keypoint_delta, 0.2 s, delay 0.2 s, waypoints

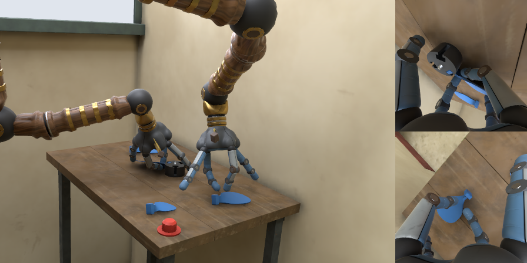R 107 499 1213, 13 94 -32, -58 34 74, 24, tips 0 -23 178, 140 0 162, 0 20 177, -144 0 159. L -92 522 1436, 24 86 45, -34 51 -79, 5, tips 0 12 177, 115 0 177, 0 -12 178, -116 0 177. Base. Camera 550, 2 27 96, 100 -7 0

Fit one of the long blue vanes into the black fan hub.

R501513493503500499497503507t500498501i505500496m500504502r499500499 L500500500499502496502498503t500501499i501500500m500498499r501500500 B500500500
